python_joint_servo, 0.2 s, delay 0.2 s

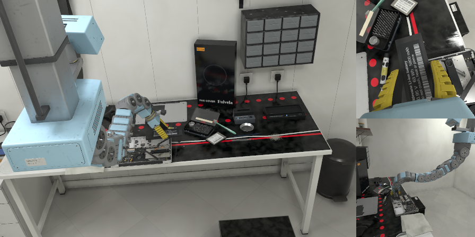R joints 18 19 -8 10 -39 -32 -99, 764 -226 71, 0 -50 -87, -100 -1 0, 65. Torso joints 234. Base. Camera -819 -356 1259, 82 3 -57, -2 -100 -8
arm.servo_j([0.306, 0.335, -0.147, 0.181, -0.683, -0.559, -1.735])
arm.gripper.move(0.065)
torso.move(0.234)
base.move(0.000, 0.000, 0.000)

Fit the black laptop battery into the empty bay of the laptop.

arm.servo_j([0.306, 0.335, -0.147, 0.181, -0.683, -0.560, -1.737])
arm.gripper.move(0.054)
base.move(0.000, 0.099, 0.001)
